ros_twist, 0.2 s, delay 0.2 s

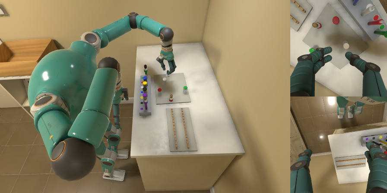R 278 -142 1079, 0 0 -100, 0 100 0, 126, tips 0 -75 146, 12 74 147, -12 74 147. L 470 268 962, 3 -2 -100, -74 68 -4, 32, tips 0 25 146, 12 -24 147, -12 -24 147. Base. Camera 468 -575 1670, -12 65 -75, 99 10 -7

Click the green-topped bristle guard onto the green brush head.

right_twist: {linear: {x: 0.000, y: 0.000, z: 0.000}, angular: {x: 0.00, y: 0.00, z: 0.00}}
right_gripper: {position: 0.126}
right_thumb: {thumb_x: 0.000, thumb_y: 0.000, thumb_z: 0.000}
right_index: {index_x: 0.000, index_y: 0.000, index_z: 0.000}
right_middle: {middle_x: 0.000, middle_y: 0.000, middle_z: 0.000}
left_twist: {linear: {x: 0.200, y: -0.088, z: -0.114}, angular: {x: 0.04, y: 0.03, z: 0.00}}
left_gripper: {position: 0.032}
left_thumb: {thumb_x: 0.000, thumb_y: 0.000, thumb_z: 0.000}
left_index: {index_x: 0.000, index_y: 0.000, index_z: 0.000}
left_middle: {middle_x: 0.000, middle_y: 0.000, middle_z: 0.000}
cmd_vel: {linear: {x: 0.000, y: 0.000}, angular: {z: 0.00}}
